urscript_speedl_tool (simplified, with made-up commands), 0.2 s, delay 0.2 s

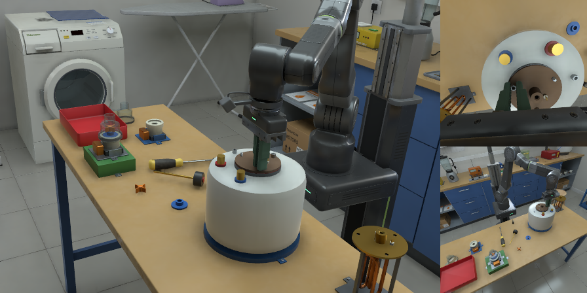R 113 483 980, 0 100 0, -42 0 91, 9. Camera 698, 2 42 91, 100 -5 0

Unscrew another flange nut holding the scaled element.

speedl(in_tool([-0.003, 0.004, 0.000, -0.01, 0.00, -0.24]), a=5)
rq_move(199)
